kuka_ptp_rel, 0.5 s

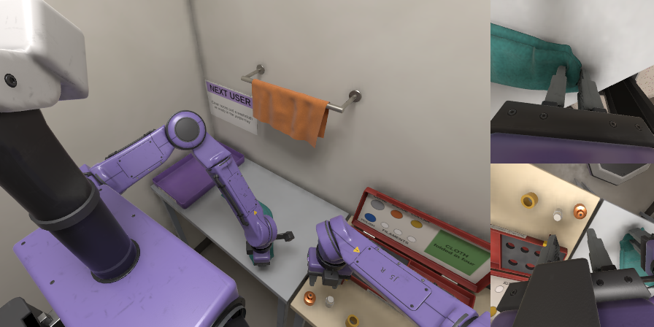R joints 123 68 44 137 63 84 12, 351 -236 952, 0 0 -100, -47 88 0, 46. L joints 108 -12 42 100 -68 -48 -119, 364 -31 815, 8 6 -100, -80 -60 -10, 22. Torso joints 803. Base. Camera 34 -278 1638, 56 48 -68, 60 -80 -7

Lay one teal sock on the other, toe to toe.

R: PTP_REL {A1 0.15, A2 0.20, A3 -0.07, A4 0.27, A5 -0.17, A6 0.13, A7 0.06}
L: PTP_REL {A1 2.76, A2 1.64, A3 1.23, A4 2.09, A5 1.68, A6 -0.91, A7 -0.91}
L: GRIP(6.5)
